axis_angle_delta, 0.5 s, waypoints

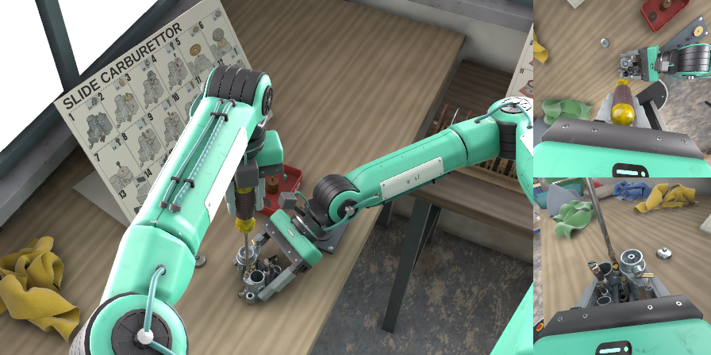R 560 -60 20, 28 84 -47, 95 -32 0, 75. L 558 -46 251, -6 6 -100, -65 -76 0, 31. Base. Camera 139 433 1053, 40 -51 -76, -79 -61 -1

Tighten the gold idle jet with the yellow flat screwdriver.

right position: 0.1 -0.1 -0.1; rotation: -0.45 0.86 -0.24 0.1; gripper: 6.5
left position: 0.0 0.2 -0.2; rotation: -0.01 -0.01 1.00 15.5; gripper: 0.0
base: 0.0 0.0 0.0
